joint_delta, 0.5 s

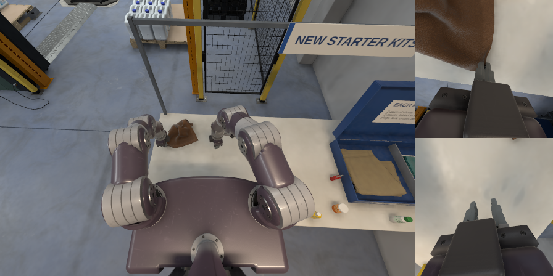R joints -18 79 31 49 -1 19 -81, 466 -56 866, 2 1 -100, 98 17 3, 33. L joints 12 89 32 34 0 25 -104, 480 280 829, 1 0 -100, -100 4 -1, 3. Torso joints 967. Base. Head 0 62. Camera 8 1 1824, 47 0 -88, 0 -100 0

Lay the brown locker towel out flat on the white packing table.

R500500500500500500499500 L436483517517508480506497 B520508545
